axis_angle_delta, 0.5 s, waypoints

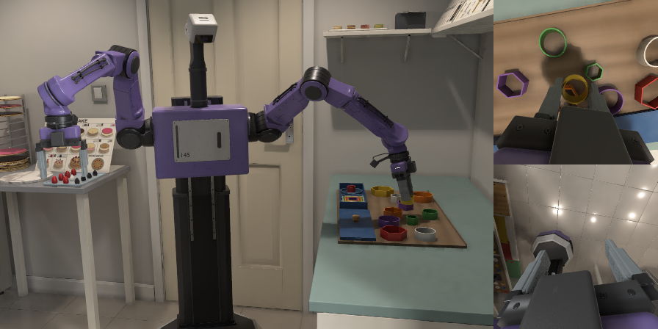R 521 -389 1064, 0 0 -100, 0 -100 0, 94. L 308 690 877, 15 19 -97, 79 -61 0, 43. Camera 1881 -90 1344, -97 14 -20, 14 99 -2

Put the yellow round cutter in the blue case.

right position: 0.0 0.0 0.0
left position: -20.1 -3.2 -0.1; rotation: -0.58 0.82 0.04 0.3; gripper: 3.3
